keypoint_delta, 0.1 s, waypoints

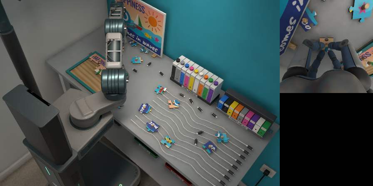R -122 1217 1402, 0 100 0, -75 0 -67, 22, tips 0 -20 157, 20 0 157, 0 20 157, -20 0 157. Base. Camera 1270, 0 77 63, 100 -1 0

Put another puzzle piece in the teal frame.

R500510500497499497503499504t500501499i498500499m500498499r502500500 B500500500
